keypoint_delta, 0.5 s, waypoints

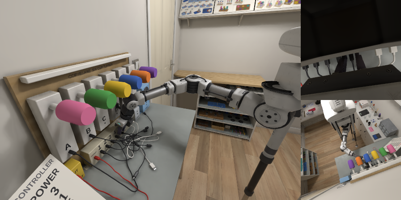R -185 503 638, -34 93 15, 40 0 92, 25. Base. Camera 1391, -1 43 90, 100 2 0

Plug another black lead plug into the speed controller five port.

R506500497
